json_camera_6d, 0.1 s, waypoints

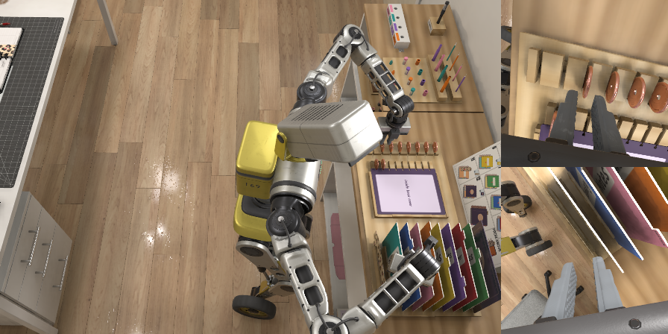R 429 303 1295, 7 33 94, 92 35 -19, 20. L 506 -98 1720, -1 51 86, 100 1 1, 17. Base. Camera 2310, 1 -51 -86
{"right": {"position": [0.429, 0.303, 1.295], "rotation": [0.392, -0.877, 0.278, 0.917, 0.349, -0.194], "gripper": 0.020}, "left": {"position": [0.506, -0.098, 1.720], "rotation": [0.006, -0.861, 0.508, 1.000, 0.012, 0.009], "gripper": 0.017}, "base": [0.000, 0.000, 0.000]}

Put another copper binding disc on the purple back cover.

{"right": {"position": [0.429, 0.303, 1.294], "rotation": [0.404, -0.873, 0.275, 0.912, 0.358, -0.202], "gripper": 0.019}, "left": {"position": [0.507, -0.104, 1.726], "rotation": [0.015, -0.861, 0.509, 1.000, 0.018, 0.002], "gripper": 0.017}, "base": [0.000, 0.000, 0.000]}
